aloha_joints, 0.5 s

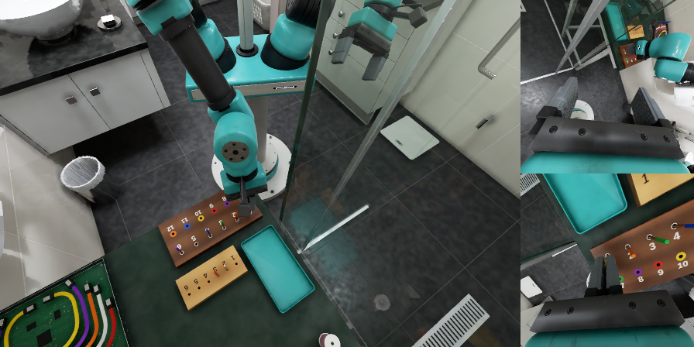R joints -15 45 117 -78 20 -103, 639 -63 62, 30 6 -95, 16 -99 -1, 4. L joints -5 -1 136 54 8 -50, 424 212 264, 63 -42 -65, -11 -88 46, 86. Camera 890 -66 630, -50 7 -86, 13 99 0
[-0.090, -0.019, 2.372, 0.937, 0.147, -0.866, 0.91, -0.267, 0.785, 2.041, -1.354, 0.356, -1.790, 0.04]

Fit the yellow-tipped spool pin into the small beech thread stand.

[-0.321, 0.073, 2.393, 0.337, 0.219, -0.266, 0.91, -0.293, 0.739, 1.910, -0.947, 0.440, -2.218, 0.00]
